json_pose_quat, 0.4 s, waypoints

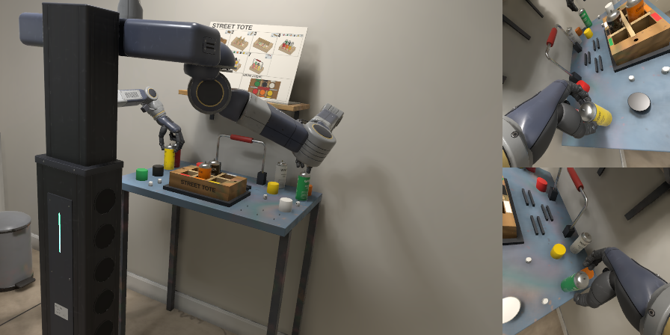R 599 -330 134, 0 0 -100, 76 65 0, 59, tips 15 10 124, 24 84 125, 6 84 125, -10 40 66, -21 40 59. L 582 267 97, 0 0 -100, -35 94 0, 41, tips 15 -17 124, 24 -73 125, 6 -74 125, -10 -40 66, -22 -39 60. Base. Camera -727 -706 460, 88 39 -25, 43 -90 11
{"right": {"position": [0.599, -0.330, 0.134], "rotation": [0.002, 0.419, 0.908, 0.000], "gripper": 0.059, "thumb": [0.015, 0.010, 0.124], "index": [0.024, 0.084, 0.125], "middle": [0.006, 0.084, 0.125], "ring": [-0.010, 0.040, 0.066], "little": [-0.021, 0.040, 0.059]}, "left": {"position": [0.582, 0.267, 0.097], "rotation": [0.000, -0.176, 0.984, 0.000], "gripper": 0.041, "thumb": [0.015, -0.017, 0.124], "index": [0.024, -0.073, 0.125], "middle": [0.006, -0.074, 0.125], "ring": [-0.010, -0.040, 0.066], "little": [-0.022, -0.039, 0.060]}, "base": [0.000, 0.000, 0.000]}

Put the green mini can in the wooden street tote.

{"right": {"position": [0.599, -0.331, 0.134], "thumb": [0.015, 0.009, 0.124], "ring": [-0.010, 0.040, 0.065]}, "left": {"position": [0.581, 0.266, 0.103], "gripper": 0.023, "thumb": [0.017, -0.038, 0.120], "index": [0.023, -0.064, 0.124], "middle": [0.006, -0.065, 0.123], "ring": [-0.010, -0.040, 0.063], "little": [-0.021, -0.040, 0.058]}}
